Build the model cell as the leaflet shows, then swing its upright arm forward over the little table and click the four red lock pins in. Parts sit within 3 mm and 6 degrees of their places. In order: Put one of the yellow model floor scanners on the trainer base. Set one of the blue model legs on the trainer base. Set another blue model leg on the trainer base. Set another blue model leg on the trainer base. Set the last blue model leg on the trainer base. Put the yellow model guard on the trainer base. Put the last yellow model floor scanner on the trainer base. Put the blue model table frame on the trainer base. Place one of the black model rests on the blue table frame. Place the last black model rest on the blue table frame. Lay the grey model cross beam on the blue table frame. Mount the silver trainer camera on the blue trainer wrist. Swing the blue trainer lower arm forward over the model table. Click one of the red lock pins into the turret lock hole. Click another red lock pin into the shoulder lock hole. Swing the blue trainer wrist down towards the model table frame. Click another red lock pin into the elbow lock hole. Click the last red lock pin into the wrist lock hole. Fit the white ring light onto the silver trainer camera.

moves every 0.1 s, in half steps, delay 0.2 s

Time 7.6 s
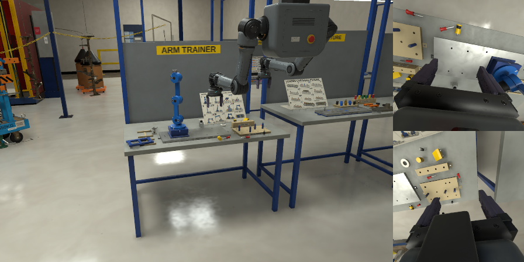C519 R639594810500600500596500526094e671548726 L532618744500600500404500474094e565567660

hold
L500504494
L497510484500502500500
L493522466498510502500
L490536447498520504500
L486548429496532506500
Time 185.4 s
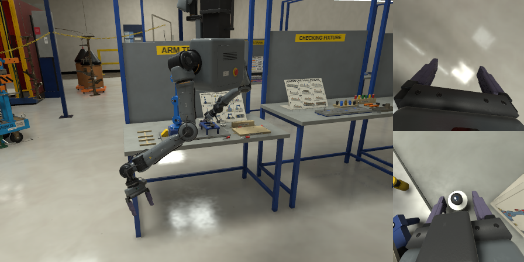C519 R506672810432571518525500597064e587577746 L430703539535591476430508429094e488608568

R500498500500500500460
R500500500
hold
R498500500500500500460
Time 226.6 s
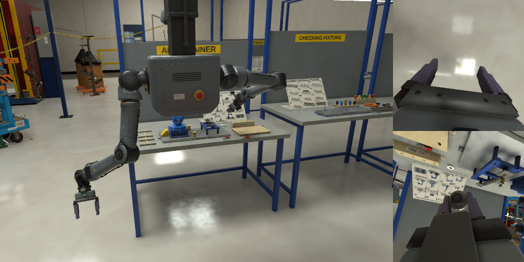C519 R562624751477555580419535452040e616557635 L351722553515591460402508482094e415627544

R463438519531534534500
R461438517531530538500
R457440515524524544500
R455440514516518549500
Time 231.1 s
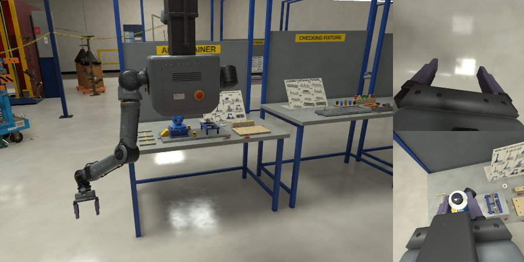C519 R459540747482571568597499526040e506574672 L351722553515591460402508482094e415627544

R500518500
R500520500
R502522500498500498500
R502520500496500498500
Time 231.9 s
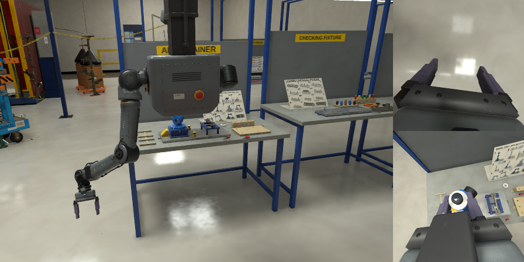C519 R459544747482571568597500526040e507578671 L351722553515591460402508482094e415627544

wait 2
R502522502496500498500
R502512500498500498500
R502504500500500500500
R502496498
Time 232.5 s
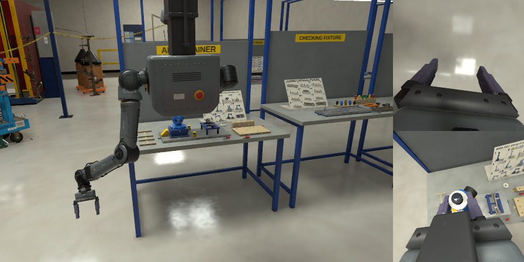C519 R459544747482571568597500526040e507578671 L351722553515591460402508482094e415627544

R502494498
R500494498502500500500
hold
hold
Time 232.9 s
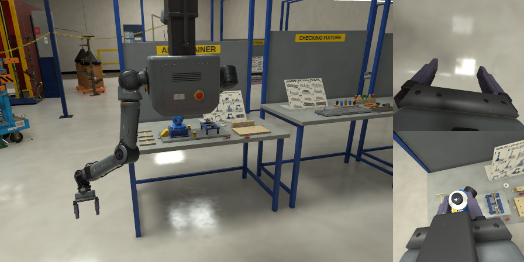C519 R459544747481571568597500526040e506578671 L351722553515591460402508482094e415627544

R502496498500500500500
R502500498500500500518
hold
hold
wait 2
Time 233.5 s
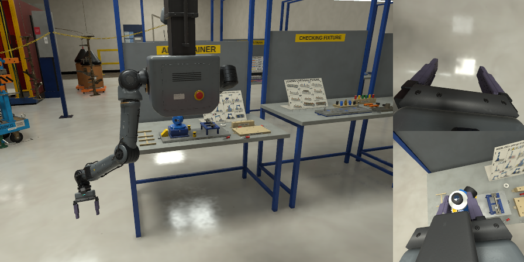C519 R459544747481571568597500526048e507578671 L351722553515591460402508482094e415627544

hold
R502500500
R503492492
R505482482500500500536
R507474465502500502500
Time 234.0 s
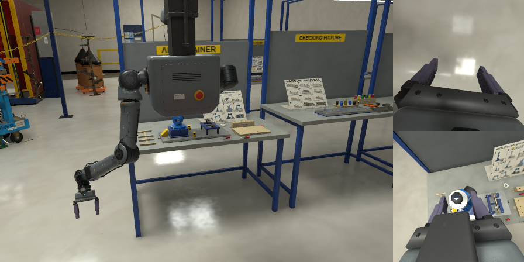C519 R460544746481571568597500526058e507578671 L351722553515591460402508482094e415627544

R510476453504502504500
R504518456513508507500
R497566468523512514500
R492594481526514518500
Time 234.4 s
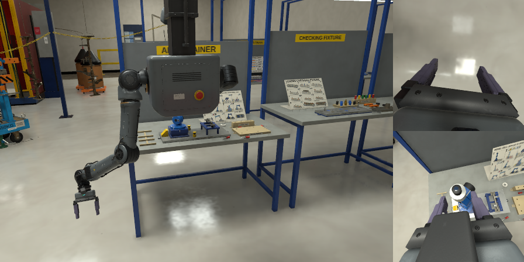C519 R461539738481568571597502525061e508582669 L351722553515591460402508482094e415627544

R487600489524514520500
R484602495515518517500
R484604497505524512500
R488606497494536504500
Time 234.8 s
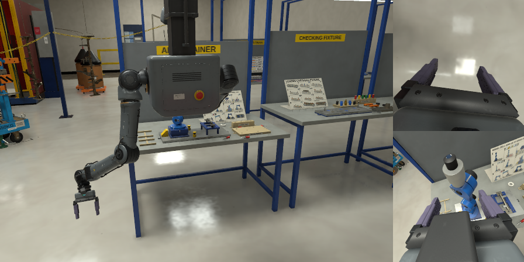C519 R459556734481553583598510516094e525595667 L351722553515591460402508482094e415627544

R492606497488546497500
R492596499487550491500
R490588501487552487500
R491578511489548487500
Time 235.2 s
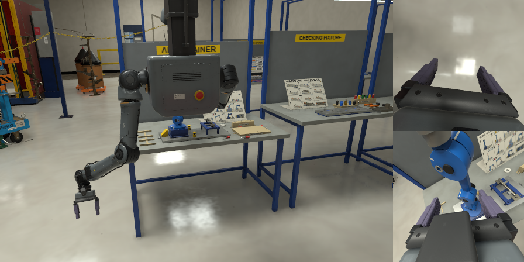C519 R457582733506555583598512485094e533587673 L351722553515591460402508482094e415627544

R493566519493540489500
R502542524497524492500
R506520522498512496500
R507508513
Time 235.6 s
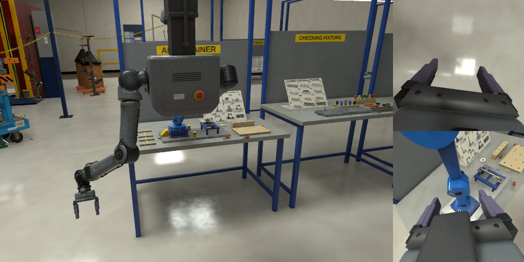C519 R455598736538557572588501452094e520582674 L351722553515591460402508482094e415627544

hold
hold
hold
R503506508500502500500
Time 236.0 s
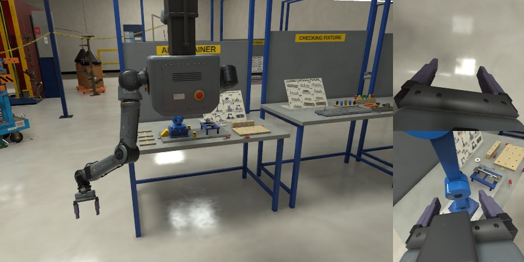C519 R456600739541558571586500450094e519582673 L351722553515591460402508482094e415627544

R509514515500504500500
R514520525500504500500
R518524529500504498500
R516520525
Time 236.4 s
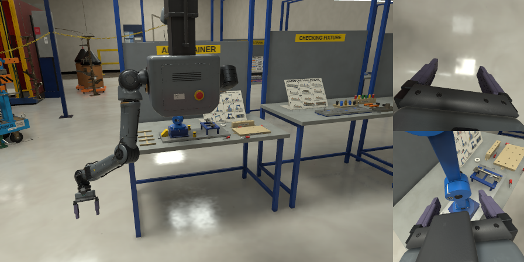C519 R457602741542558570585500448094e519582673 L351722553515591460402508482094e415627544

R511514517
R507508509
hold
hold
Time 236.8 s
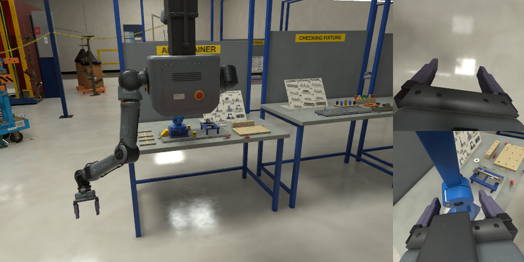C519 R460606746544557569585500447094e520582673 L351722553515591460402508482094e415627544

R500500500500500500460
R500500500500500500460
R500500500500500500460
hold
R500500500500500500460
R500500500500500500460
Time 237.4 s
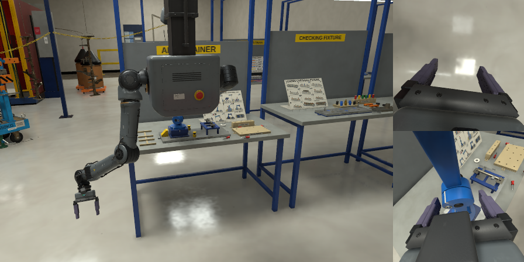C519 R460606746544557569585500447083e520582673 L351722553515591460402508482094e415627544

R502500498500502500490
R502500498500502500490
R502500498500502500490
hold
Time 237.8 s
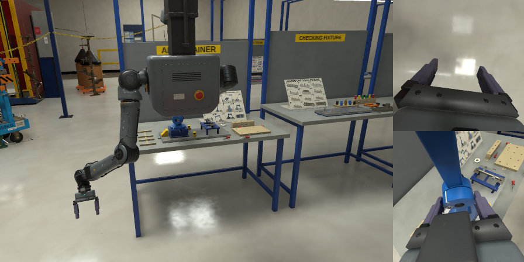C519 R460606746543557569585500447072e520582673 L351722553515591460402508482094e415627544

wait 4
R504500498500498502500
R506500496500494502500
R510500495502486504500
R515500493504480506500
R524502494505474510500
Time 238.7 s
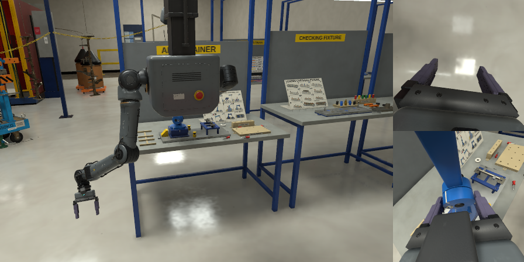C519 R460606746542558570586500449072e521583673 L351722553515591460402508482094e415627544

R528504494505468512500
R532504497505464514500
R534506499505462514500
R534506503503462514500
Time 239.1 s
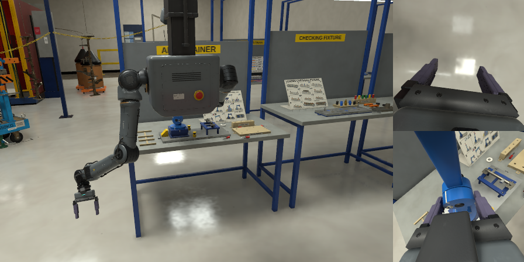C519 R463606745519558579595508471072e540591671 L351722553515591460402508482094e415627544

R535506507501462512500
R533508509501464512500e537564437
R533508511501468510500e517558438
R531508512499472508500e498546450
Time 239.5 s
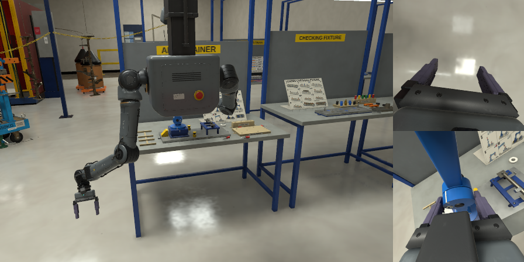C519 R468606746488557581598518502072e552604659 L351722553515591460402508482094e415627544

R527506510498478504500e489530465
R521506508500486498500e491514483
R520506504500494498500e497508492
Re502504496
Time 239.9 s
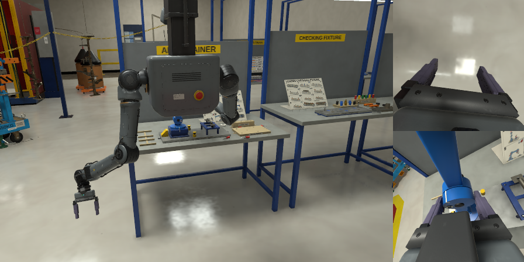C519 R471607749467555576594526522072e549612651 L350722553515591460402508482094e415627544

R520506502
hold
hold
R516504501500500498500
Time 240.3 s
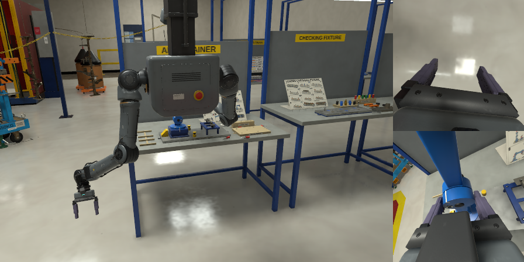C519 R471607749465555576593526524072e549613650 L350722553515591460402508482094e415627544

R512502501
R506502500500500500500
R504500498500500500522
R502500498
hold
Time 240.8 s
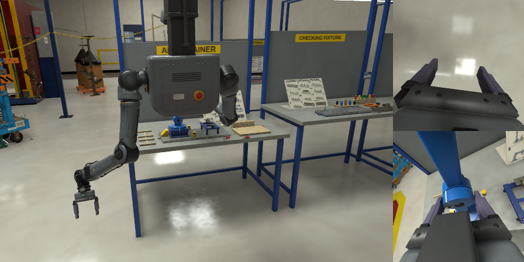C519 R471607749465555576593526524072e549613651 L351722553515591460402508482094e415627544

hold
hold
hold
hold
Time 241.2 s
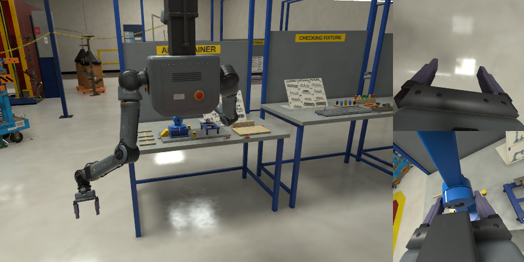C519 R471607749465555576593526524088e549613650 L351722553515591460402508482094e415627544

hold
R502500498
R505494492
R511486481500500500460
R521478462500502500460
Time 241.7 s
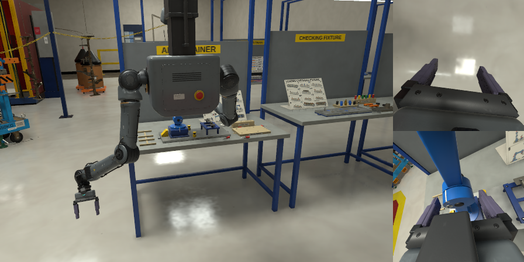C519 R471607748465555576593526524094e549613650 L351722553515591460402508482094e415627544

R536474451498504500460
R565498457494514498460
R588526469490524499466e517522457
R599546482484530497500e523516462
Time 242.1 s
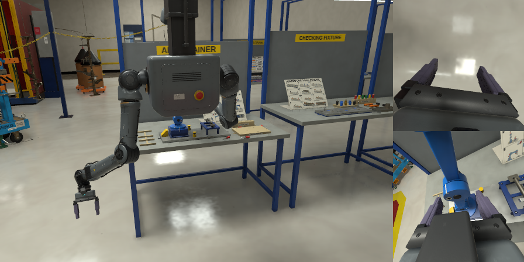C519 R478602740467556576594527521067e548618642 L351722553515591460402508482094e415627544

R600556492480534498500e520512468
R596562498476538498500e508510475
R596566498474540498500e494510478
R592566497470538498500
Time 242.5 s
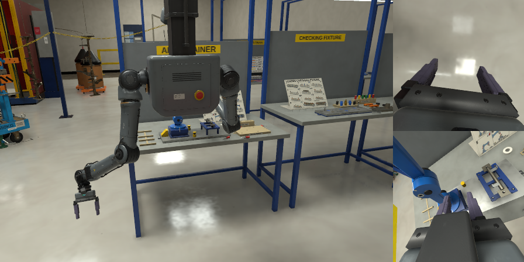C519 R499613736486566574596526495040e552621635 L351722553515591460402508482094e415627544

R592566497466538501500
R590568497464538505500
R586568497462536507500
R584568497460534507500
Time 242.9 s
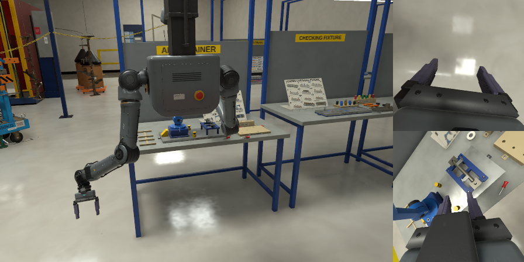C519 R517625736503580560592522466040e547623632 L351722553515591460402508482094e415627544

R584568495459532509500
R580568496461530513500
R576570496463526515500
R574572496465524517500
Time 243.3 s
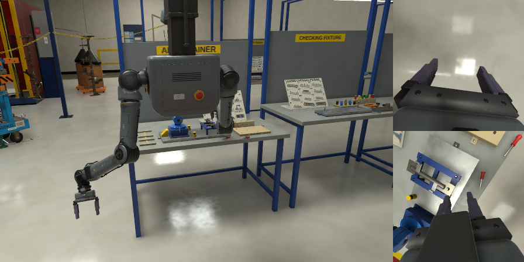C519 R538643735509595529576512436040e539621638 L351722553515591460402508482094e415627544

R570572496469522517500
R558570497477516514500
R544566498483512511500
R528552498489508507500
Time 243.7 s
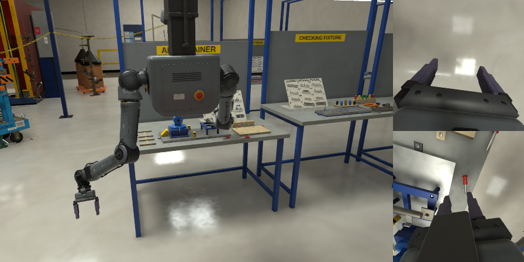C519 R554659734499600503563503422040e542616646 L351722553515591460402508482094e415627544

R512534499
R504516500500500500500
hold
hold
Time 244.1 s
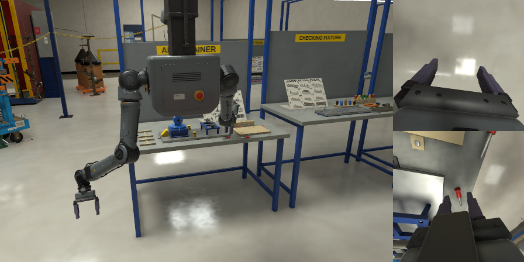C519 R559669734495600496559500419040e546614649 L351722553515591460402508482094e415627544

hold
hold
R498506500
R498516500
R500528498
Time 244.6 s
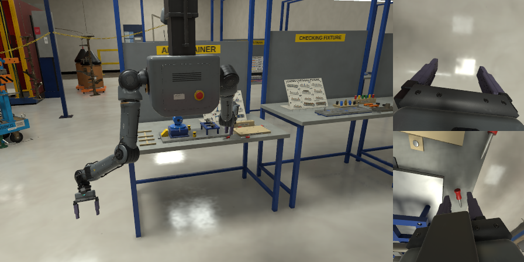C519 R559669734495600496559500420040e546614648 L351722553515591460402508482094e415627544

R500534498
R498528498
R498520500
hold
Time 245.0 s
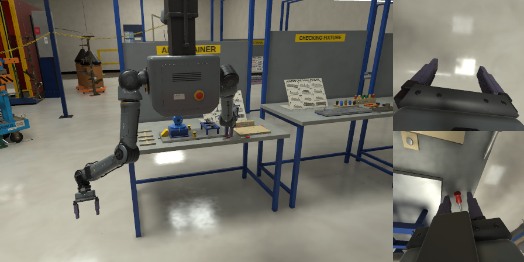C519 R559675734495600496559500420040e547615648 L351722553515591460402508482094e415627544

hold
R500500500
R500502500500500500460
hold
